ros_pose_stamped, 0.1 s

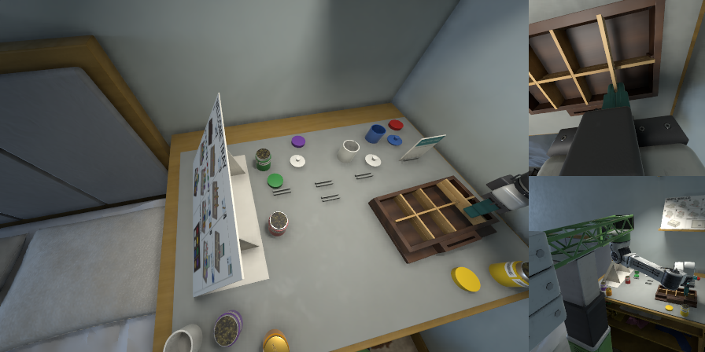R 562 -422 77, 0 0 -100, 7 -100 0, 4. Base. Head -12 58. Camera 510 181 540, 52 -11 -85, -21 -98 0
pose: {position: {x: 0.5621, y: -0.4224, z: 0.0766}, orientation: {x: -0.999, y: -0.033, z: 0.001, w: 0.000}}
gripper: {position: 0.0040}
base: {forward: 0.0000, left: 0.0000, turn_left: 0.000}
head: {pan: -0.208, tilt: 1.012}

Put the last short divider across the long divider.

pose: {position: {x: 0.5632, y: -0.4227, z: 0.0767}, orientation: {x: -0.999, y: -0.033, z: 0.001, w: 0.000}}
gripper: {position: 0.0000}
base: {forward: 0.0001, left: 0.0000, turn_left: 0.000}
